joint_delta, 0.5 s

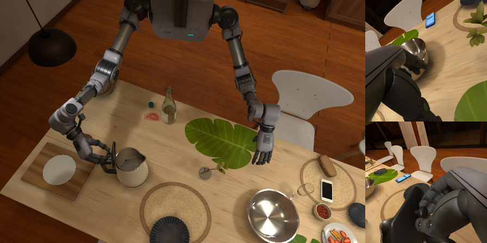R joints 61 16 50 62 -83 1, 720 -244 279, -13 75 -65, 98 21 4, 16, tips 15 31 124, 22 63 126, 5 62 125, -12 57 122, -30 58 110. L joints 28 26 95 26 -85 2, 594 424 175, 0 0 -100, -100 0 0, 96, tips 15 12 123, 26 -105 124, 5 -106 125, -16 -106 122, -40 -102 103. Torso joints 384. Base. Camera 1092 48 1250, -50 1 -87, -9 99 6

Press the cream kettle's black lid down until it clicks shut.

R444381684205444521484t501513496i499491498m500497499r500500500l500500500
